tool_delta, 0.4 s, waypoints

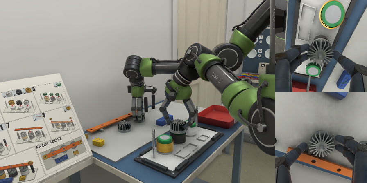R -6 345 964, 0 100 0, -19 0 -98, 62, tips 0 -40 145, 12 39 147, -12 39 147. L 129 297 731, 0 100 0, -87 0 49, 47, tips 0 32 145, 12 -32 146, -12 -32 146. Base. Camera 375, -1 24 97, 100 4 0

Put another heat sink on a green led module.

R500500500500500500473t500514499i500489499m500489499 L500501500500500500508t500505500i500495500m500495500 B500500500
